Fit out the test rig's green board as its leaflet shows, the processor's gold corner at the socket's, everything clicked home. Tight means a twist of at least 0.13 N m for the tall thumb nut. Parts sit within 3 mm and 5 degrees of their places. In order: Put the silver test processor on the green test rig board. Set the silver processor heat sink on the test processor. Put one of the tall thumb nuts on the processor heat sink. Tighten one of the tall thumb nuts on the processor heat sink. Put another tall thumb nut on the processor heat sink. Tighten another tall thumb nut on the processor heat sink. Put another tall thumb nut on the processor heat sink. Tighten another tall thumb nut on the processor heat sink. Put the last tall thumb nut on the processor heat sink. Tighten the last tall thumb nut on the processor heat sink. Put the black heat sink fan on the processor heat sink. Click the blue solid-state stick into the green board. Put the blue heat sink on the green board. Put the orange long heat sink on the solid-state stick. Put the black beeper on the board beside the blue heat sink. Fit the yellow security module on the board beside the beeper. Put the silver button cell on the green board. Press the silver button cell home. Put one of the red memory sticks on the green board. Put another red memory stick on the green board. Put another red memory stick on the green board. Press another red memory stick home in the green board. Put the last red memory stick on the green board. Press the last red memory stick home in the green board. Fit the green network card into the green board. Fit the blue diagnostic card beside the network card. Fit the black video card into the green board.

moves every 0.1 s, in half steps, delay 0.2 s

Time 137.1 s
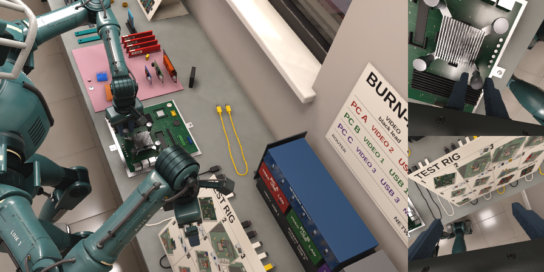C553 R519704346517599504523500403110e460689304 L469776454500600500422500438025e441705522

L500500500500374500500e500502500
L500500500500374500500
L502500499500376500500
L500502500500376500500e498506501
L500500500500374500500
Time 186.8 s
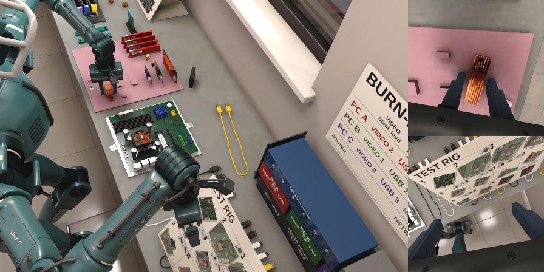C553 R519704346517599504523500403110e460689304 L447789509501600500403501475034e388709550

hold
hold
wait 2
L505480494
L515460483
L539448462500496500500
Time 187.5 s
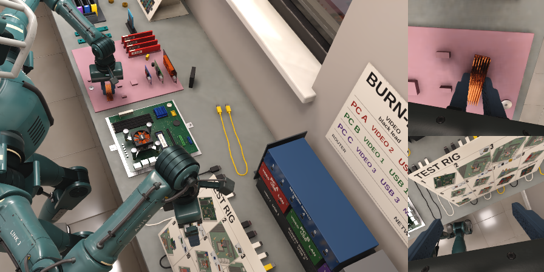C553 R519704346517599504523500403110e460689304 L446789509501600500403501475021e388709550

L560446441500494503500e587474485
L578448424500494503500e615470472
L585454416500494500500e619472461
L588462411499492498500e616478450
L590466410499492498500e615478436
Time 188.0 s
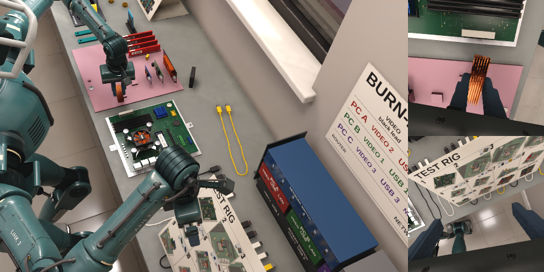C553 R519704346516599504523500403110e460689304 L460776495499600500404499471021e404705546

L590476407499492498500e606488430
L592480406499494498500e601490419
L590488407500494500500
L588496411502494499500
L577512423499494498500
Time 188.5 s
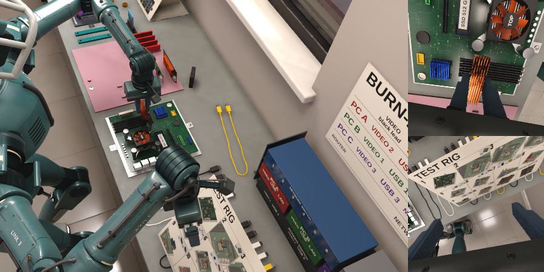C553 R519704346517599504523500403110e460689304 L483769471499600499406499465021e433700530

L562526439499494498500
L540544464499494498500
L519554482500494497500e516524475
L506556495
L501548502
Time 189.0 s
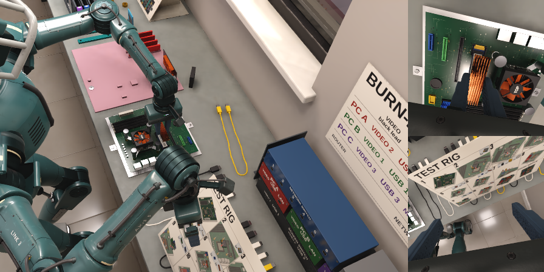C553 R519704346517599504523500403110e460689304 L499775455499600499409499460021e450704510

L501530502500498500500
hold
L500500500500500500500
hold
L498500501
L498504501
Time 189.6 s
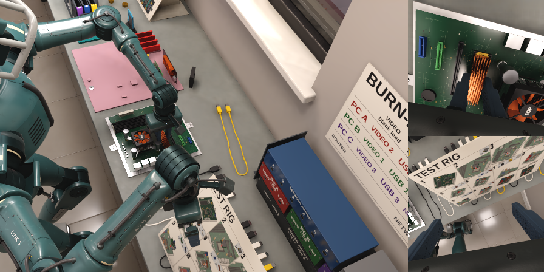C553 R519704346517599504523500403110e460689304 L500783454500600499409500458021e451709508

L500508500
L500512500
L499510498
hold
hold
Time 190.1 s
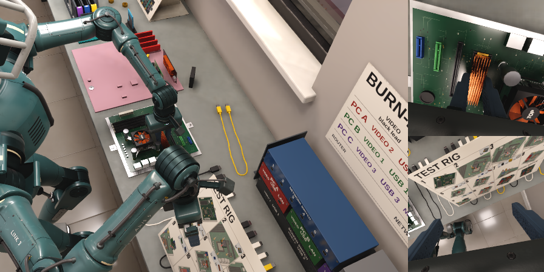C553 R519704346516599504523500403110e460689304 L500785455500600499409499458021e451710508

L498510501501500502500
L497520502
L494528502501500504500
L492536503
L492538503
hold
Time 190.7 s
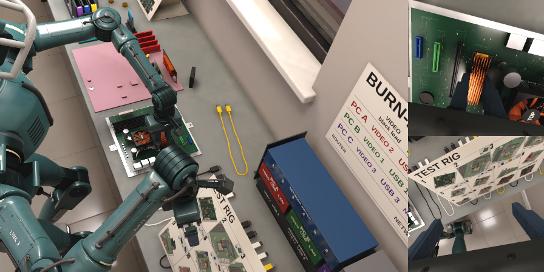C553 R519703346517598504523500403110e460689304 L499785454500600500409500458021e451710508

hold
L494526502
L496516501501500502500
L498506501
L500496500
L500494500500500500500
